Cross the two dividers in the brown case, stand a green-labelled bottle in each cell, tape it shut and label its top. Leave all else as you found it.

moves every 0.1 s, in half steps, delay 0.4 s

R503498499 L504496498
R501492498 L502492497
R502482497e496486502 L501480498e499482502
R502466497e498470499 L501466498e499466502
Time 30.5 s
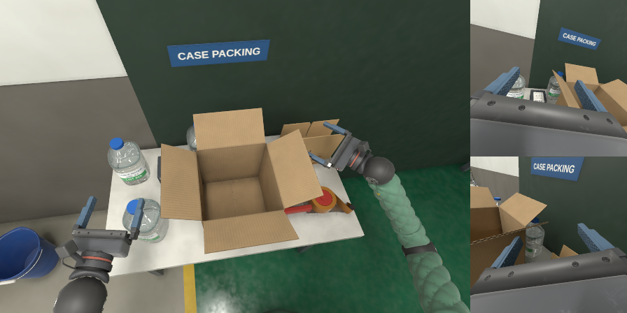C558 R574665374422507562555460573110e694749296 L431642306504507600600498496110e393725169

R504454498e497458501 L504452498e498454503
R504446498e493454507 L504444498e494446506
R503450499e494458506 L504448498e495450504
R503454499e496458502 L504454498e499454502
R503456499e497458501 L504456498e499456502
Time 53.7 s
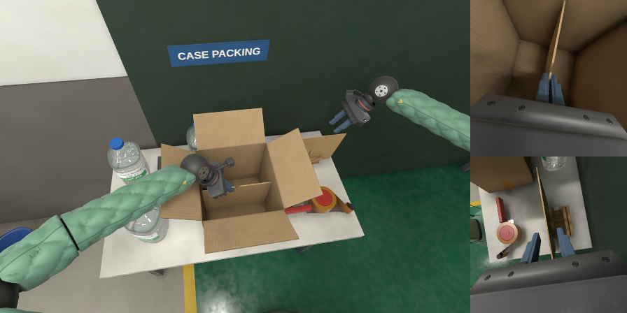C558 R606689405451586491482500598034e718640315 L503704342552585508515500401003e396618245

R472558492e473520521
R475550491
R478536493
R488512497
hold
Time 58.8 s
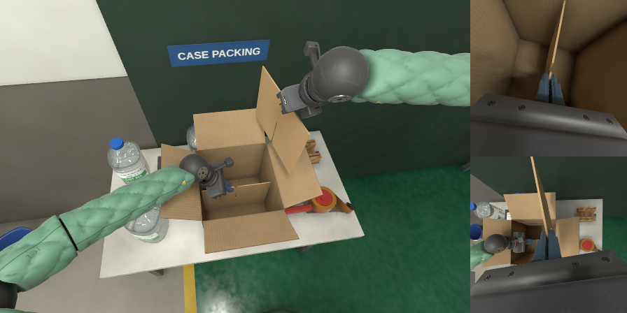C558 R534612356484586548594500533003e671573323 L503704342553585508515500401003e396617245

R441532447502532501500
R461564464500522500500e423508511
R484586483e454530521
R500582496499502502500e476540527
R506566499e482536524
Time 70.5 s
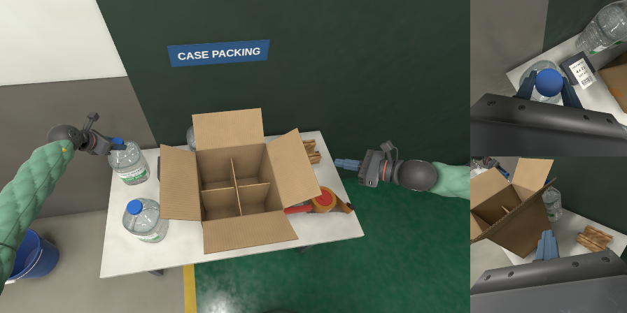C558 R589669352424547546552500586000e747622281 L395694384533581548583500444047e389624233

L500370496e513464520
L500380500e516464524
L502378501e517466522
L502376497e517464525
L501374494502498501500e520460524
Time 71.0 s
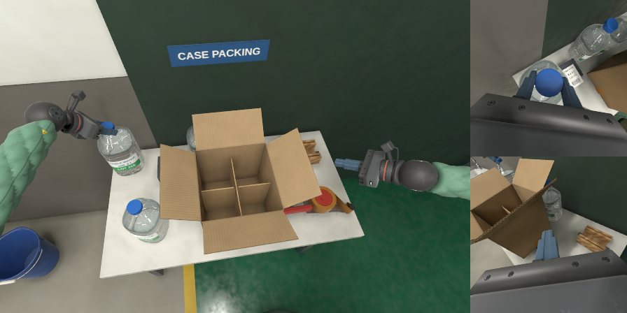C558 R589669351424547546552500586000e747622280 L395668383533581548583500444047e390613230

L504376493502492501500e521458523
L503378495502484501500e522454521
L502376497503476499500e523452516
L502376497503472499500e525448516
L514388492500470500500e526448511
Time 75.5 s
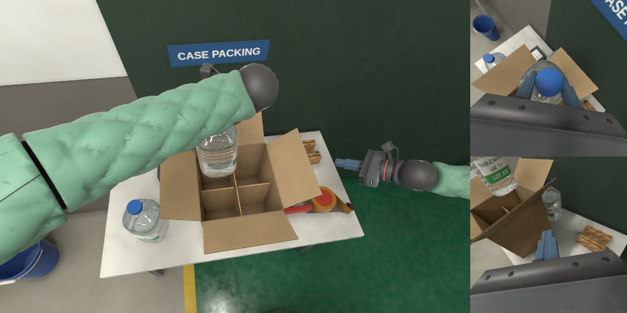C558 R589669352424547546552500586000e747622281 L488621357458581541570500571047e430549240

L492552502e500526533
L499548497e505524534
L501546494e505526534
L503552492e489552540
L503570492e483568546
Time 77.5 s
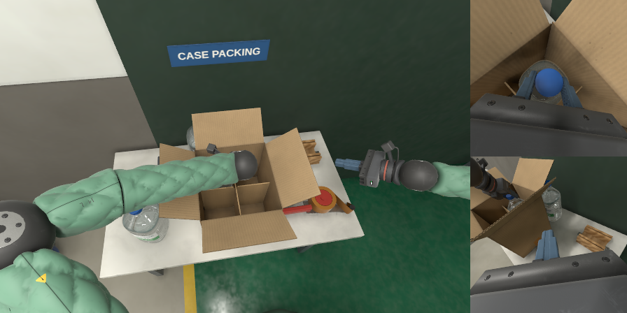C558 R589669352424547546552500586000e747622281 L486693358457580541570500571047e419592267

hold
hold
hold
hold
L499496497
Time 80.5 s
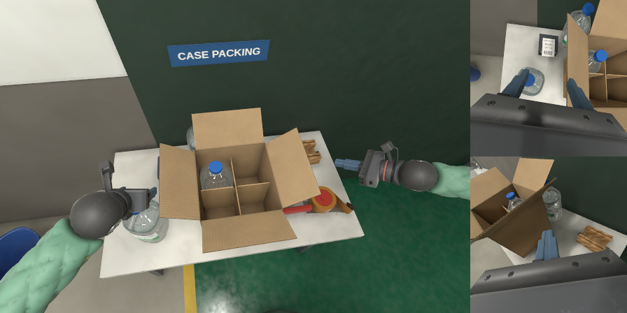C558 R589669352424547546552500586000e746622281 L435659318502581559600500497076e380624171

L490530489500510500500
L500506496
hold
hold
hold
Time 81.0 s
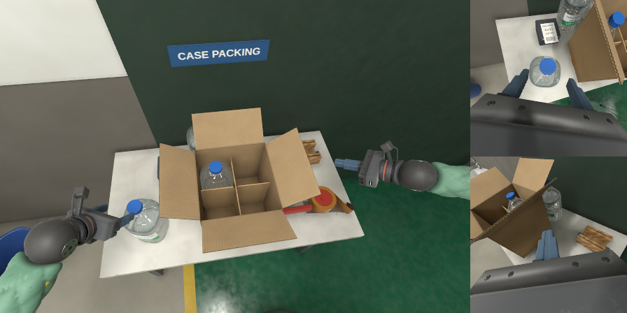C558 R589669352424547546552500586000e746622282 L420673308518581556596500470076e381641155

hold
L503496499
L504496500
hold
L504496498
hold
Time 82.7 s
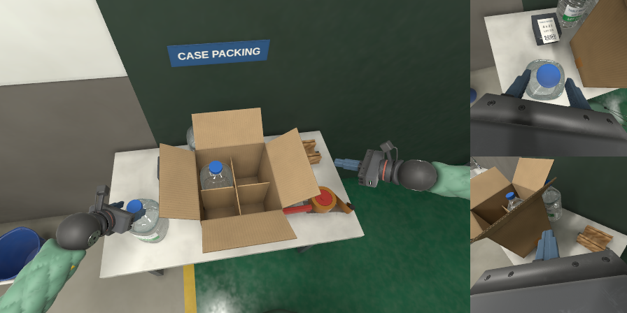C558 R589669352424547546552500586000e746622282 L424690318518581556595500469064e380635165

hold
L501496498500500500460
L503496499500500500460
L503496499502500501460
L504496498502500501490
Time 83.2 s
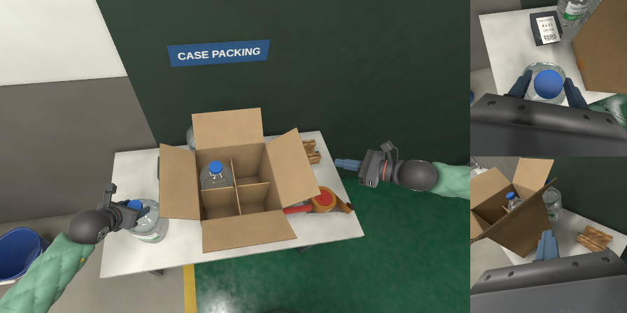C558 R589669352424547546552500586000e746622282 L425695321519581556595500469064e379634170

L504496498500500500490
L504496498499500502490
hold
hold
hold
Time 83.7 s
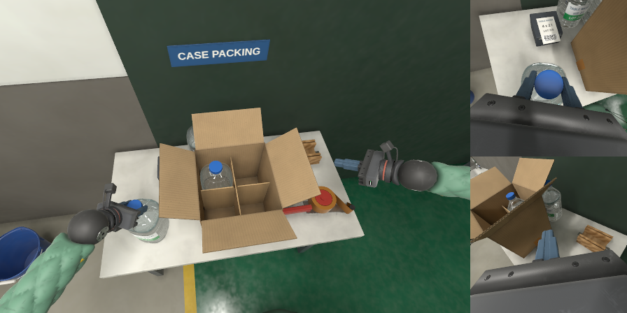C558 R589669352424547546552500586000e746622282 L425695322519581556595500469047e379634170

hold
L504476498
L504452498
L503418499502500501500
L501382494
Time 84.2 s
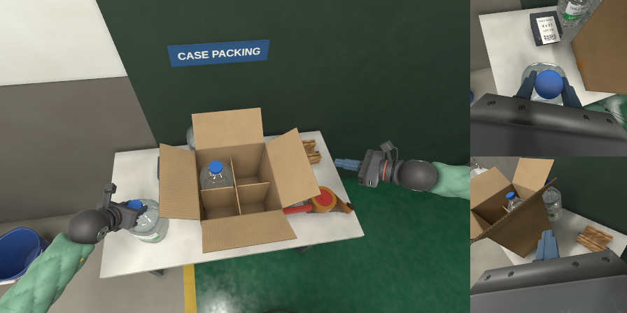C558 R589669352424547546552500586000e746622282 L425695321519581556595499469047e379634170

L503368492
L504370493
L502374497e501472517
L501378498e501466517
L500374500
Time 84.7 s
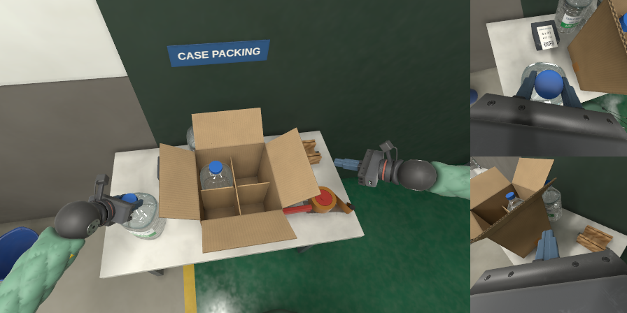C558 R589669352424547546552500586000e747622281 L425679321518581556595500469047e379633169

L502374497
L503374495502502501500
L503374495502506501500
L505376496502514501500e504454531
L505374496503522499500e505454534
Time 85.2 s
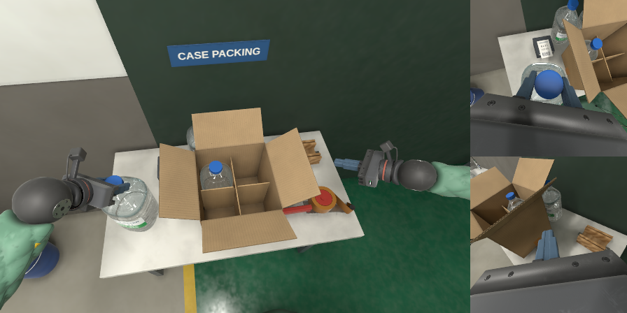C558 R589669352424547546552500586000e747622281 L425649321518581555595500469047e380627171

L509374496503526499500e506452539
L514380497500528500500e507452542
L536384499500532500500e510444551
L561400500502534501500e514442553
L588426503503534499500e514448553
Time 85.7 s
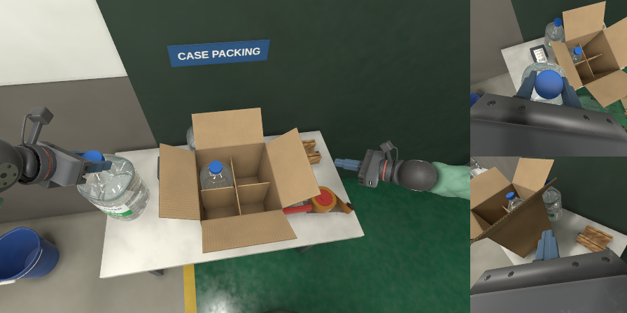C558 R589669352424547546552500586000e747622281 L425618321525581553590500457047e380618176

L606452504501532498500e515456556
L613476507501530498500e515462559
L613484507501530498500e517464560
L612486506500528500500e517464560
L613488504500528500500e522462568
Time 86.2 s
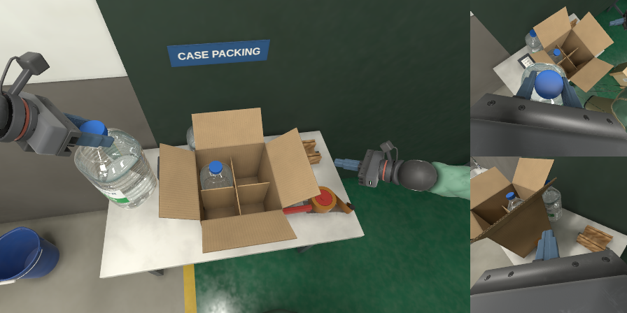C558 R589669352424547546552500586000e747622281 L440595322540581543573500432047e383604188

L611488503500528500500e523466569
L613488504500528500500e527466574
L614488505501528498500e531464578
L612488506501528498500e533468579
L610486505500528500500e538468583
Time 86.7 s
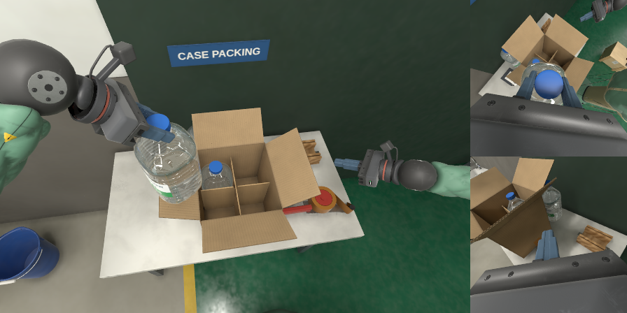C558 R589669352424547546552500586000e747622281 L471595325550581530552500414047e387595202

L607486505500528500500e543470586
L609488507500528500500e547472588
L606494504501526498500e548480589
L591522502501526498500e537498580
L570552501501524498500e529514570
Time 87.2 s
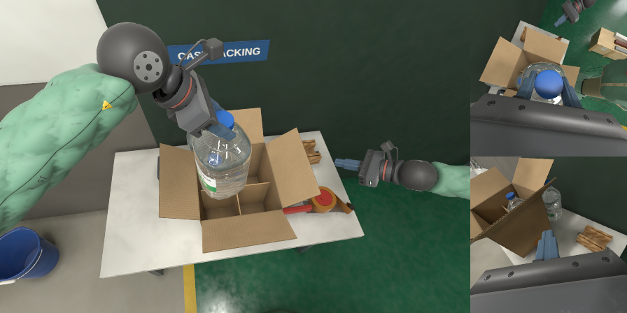C558 R589669352424547546552500586000e747622281 L502595328556581515527500404047e395586221

L536576499500518500500e513530551
L507584497500512500500e499542532
L492570495500508500500e493538522
L490546494500506500500e497528517
L494516494e502516515
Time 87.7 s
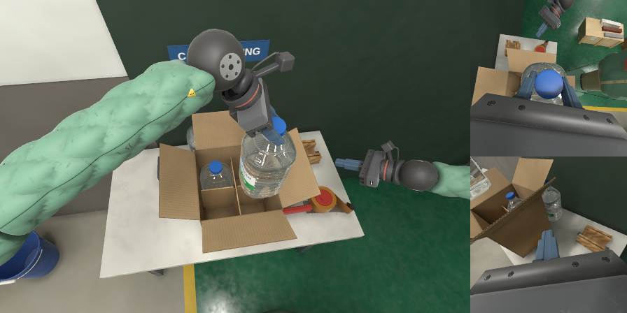C558 R589669352424547546552500586000e747622281 L528604330559581502503500400047e405582241

Le503508511
hold
hold
hold
hold
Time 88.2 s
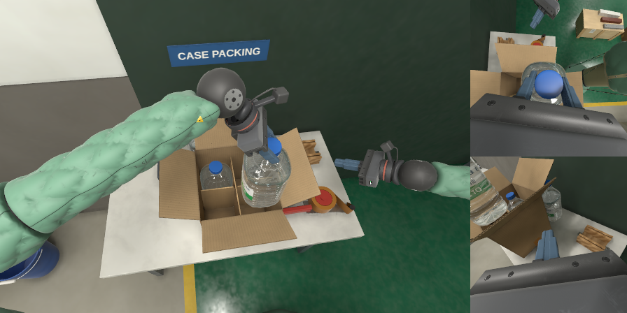C558 R589669352424547546552500586000e747622281 L528621329558581498496500400047e404590245

L492488497
L490488494
hold
L493486496
hold
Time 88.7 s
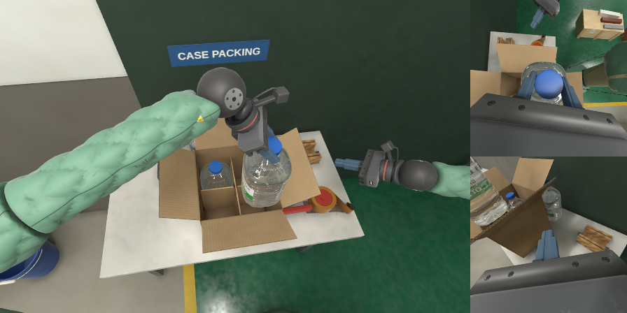C558 R589669352424547546552500586000e747622281 L528620330558581498496500400047e404590245

hold
hold
L492510497
L490536496e495526508
L495554492499500497500e496526510
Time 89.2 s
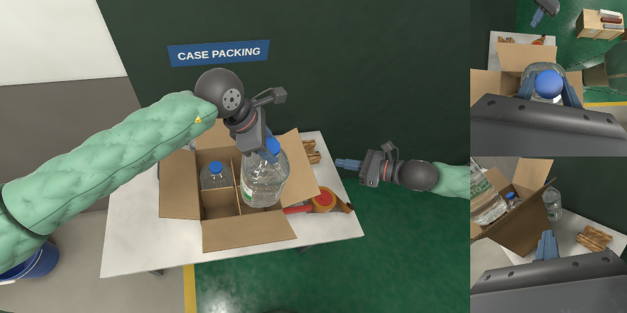C558 R589669352424547546552500586000e747622281 L527621329558581498496500400047e403590244

L502556489e497526512
L505554489e498530515
L504550490e499528516
L500544496e499526513
L498550496e500526514
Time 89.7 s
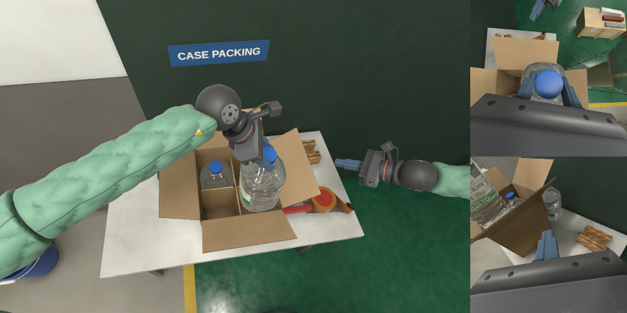C558 R589669352424547546552500586000e747622281 L527631329559581498496500400047e402594244

L497568498e500538519
L496582500e499544521
L494592501e500552523
L496590500e501548522
L497594498e504548524
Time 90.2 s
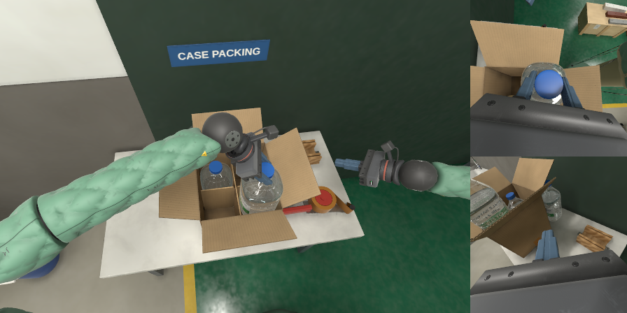C558 R589669352424547546552500586000e747622281 L528650328558581498496500400047e401600246

L498588496e506548525
L495572497e504540519
L495548497e505530515
L495532497e503524511
L496520495
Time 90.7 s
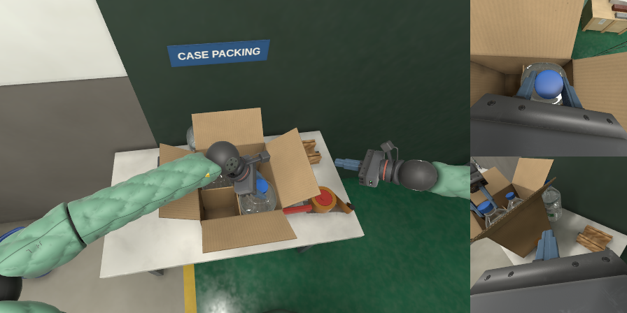C558 R589669352424547546552500586000e747622281 L528679329559581498496500400047e400611250

L495506497
L498504499500500500520
hold
hold
L498500496
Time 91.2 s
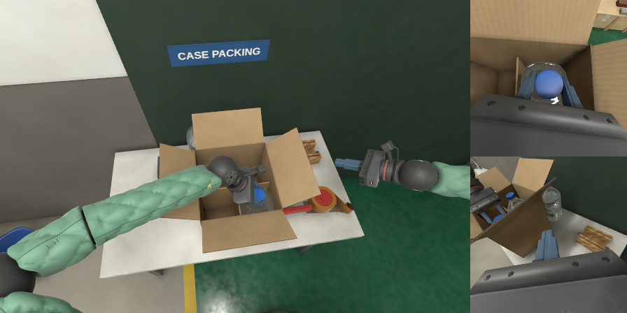C558 R589669352424547546552500586000e747622281 L528693329559581498496500400047e400618252

hold
hold
hold
hold
hold
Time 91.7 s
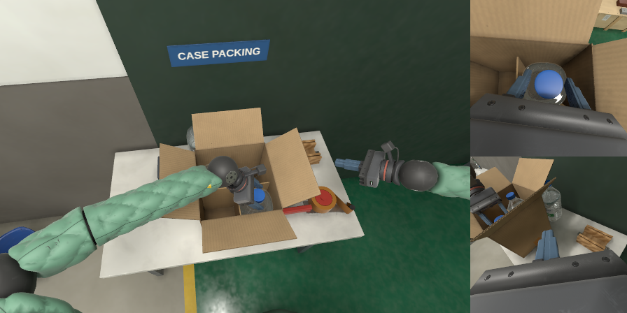C558 R589669352424547546552500586000e747622281 L528693329559581498496500400067e400618253

hold
L501496498
hold
hold
hold
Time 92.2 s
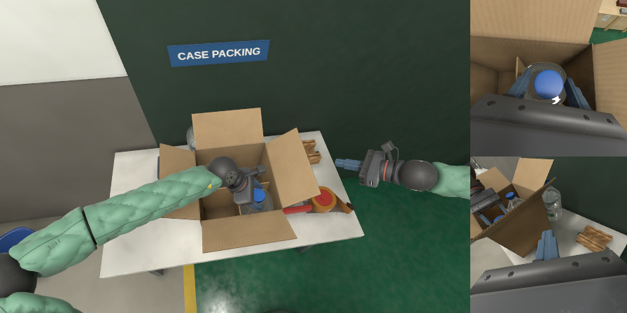C558 R589669352424547546552500586000e747622281 L528693329559581498496500400067e400619253

R491472504499500497500
R483446513497498493500e475472529
R473424521494498487500
R465414526492498486500
R451426538492498486500
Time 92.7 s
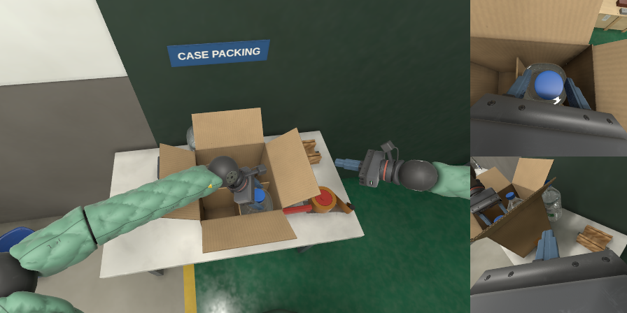C558 R589669352425547545552500586000e747622281 L528693329559581498496500400067e400619253

R441452550492498486500e420422572
R431478561492498486500e407430581 L499498497
R426492567493498484500e398442585 L498494496
R423500567492498486500e394454583 L490472496
R424500566492498486500e390462578 L482446498
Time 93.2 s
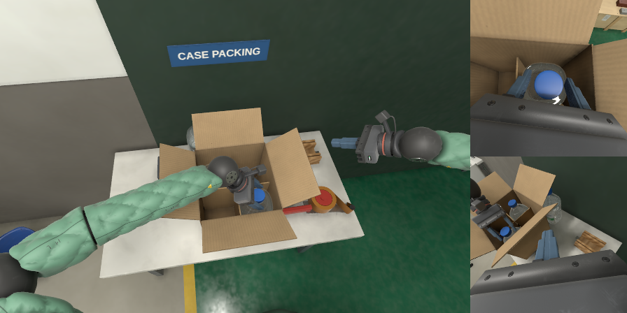C558 R579651361430558541550500587000e737608291 L528693329559581498496500400067e400619253

R423498567492498486500e387470576 L474418500502500501500
R424496566494500487500 L470402503502500501503
R424498566494500487500 L473394509501498503500e498466485
R424500568493498484500 L477394514499496502506e505460492
R428500571495498485500 L482394522499496502500e510462499
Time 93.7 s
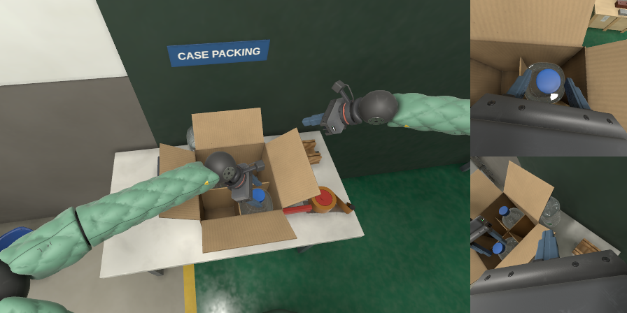C558 R559650380438571534548500588000e711592310 L526686329559581498496500400067e399617251

R428502571494498487500 L479396527e513468506
R430506567492498486500 L472404537500498504500
R433518562492498486500 L460416548500496504504
R448550550494500487500 L449438563501494503500
R463576533494500487500 L442458575501494503500e518494528
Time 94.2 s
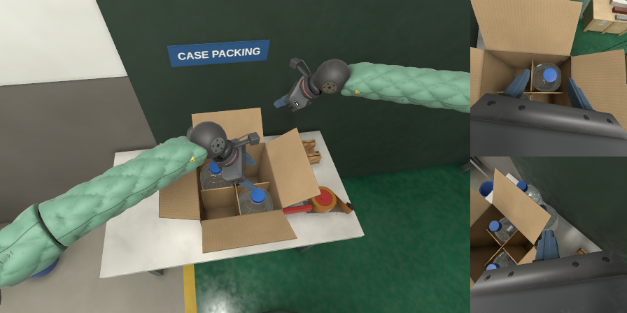C558 R538650399448581528546499589000e682587326 L518658334557582499499500400073e398606244

R476580516496498488500 L438478581500496504500e522500537
R488558497496498491500 L439492582e523506543
R500510469499500494500 L438498581502496504500
R510464443 L436498580501496506500
R514442424e519466484 L437496579500496504500
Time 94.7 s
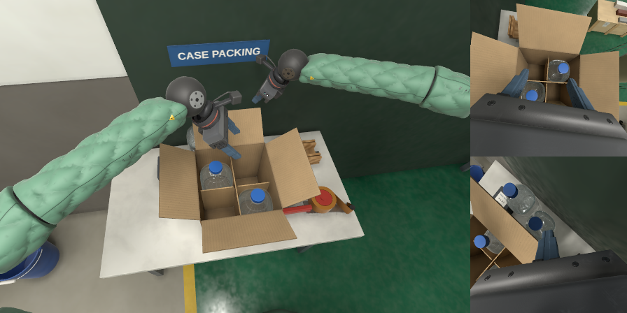C558 R522664413459589520544500590000e655593337 L504641351555584501503499400077e401599246

R516448413e521464482 L435496582501496503500
R514464421e517478487 L435500582502496504500
R511480436e511490493 L433506585501496506500
R508494465e500502500 L437518586500494504500
R504500486 L441536579500494504500
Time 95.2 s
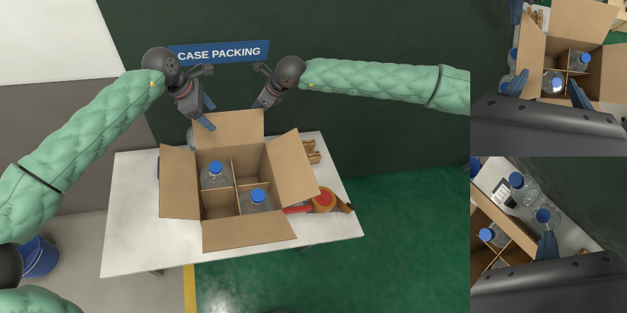C558 R522660401462590520544499590000e655589335 L486640374552585502506499400077e406601254

L450562565501496506500e540538560
L459580550502496504500e533544553
L473590535502496504500e526550545
L480594525501496506500e523552538
L486584519e523552535
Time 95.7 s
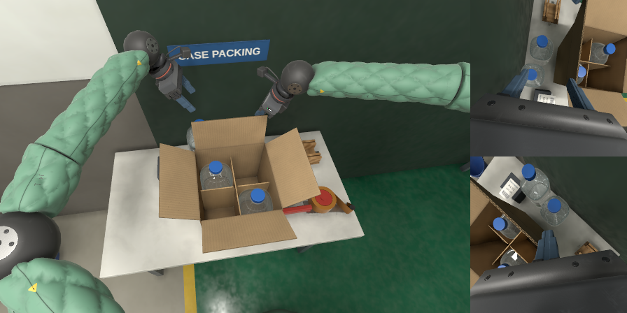C558 R524656390462591519544499590000e660582331 L468646396550587504510499400077e414604267

L492562514501496503500e522540533
L496532507e519528526
hold
hold
hold
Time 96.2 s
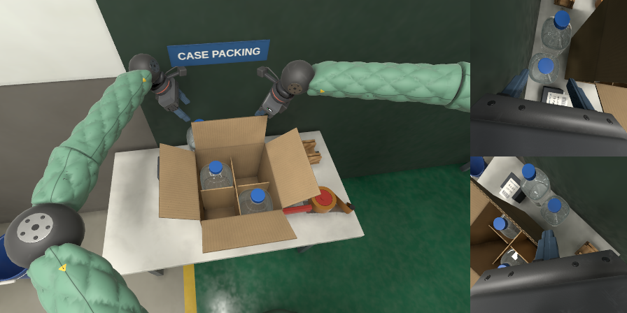C558 R524656390462591519544500590000e661582331 L461670404547588506512500401077e417614274

hold
R503502499
L506496499
L507496500
hold
hold
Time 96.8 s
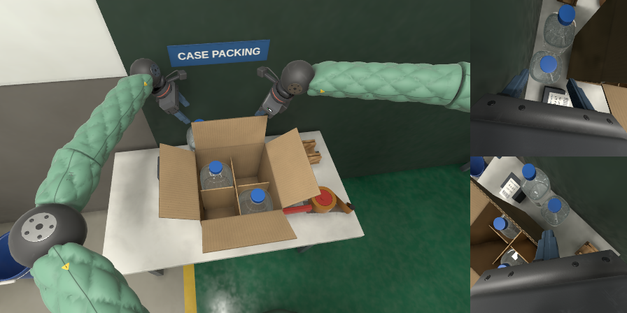C558 R524656390462591519544500590000e661582331 L460673405547588506514500401077e418616275

hold
L510514499500500500497
L521536501500500500495
L531558503
L536568503
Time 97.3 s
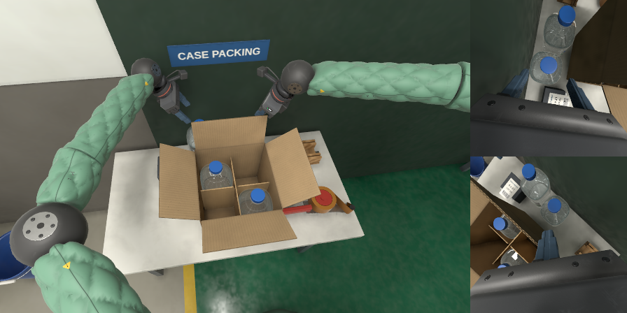C558 R524656390462591519544500590000e661582331 L461673405547588506514500401077e418616275

L537566502
L532554501500500500493e528534531
L526538500
L522528499
L510512499
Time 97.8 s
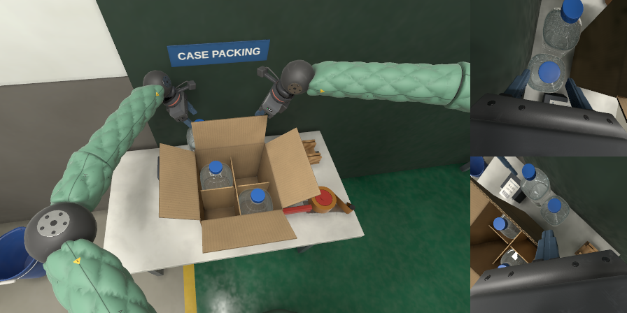C558 R524656390462591519544500590000e661582331 L467687406547588506514500401072e419621277

hold
hold
L501496498502500501460
L503496499502500501460
L504496498500500500460
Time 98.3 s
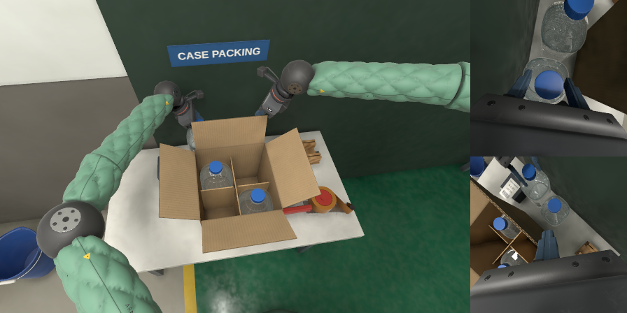C558 R524656390462591519544500590000e661582331 L472696407547588506514500401065e421626280

L502496497500500500460
L501496498500500500490
L501496498500500500490
L501496498500500500490
hold
hold
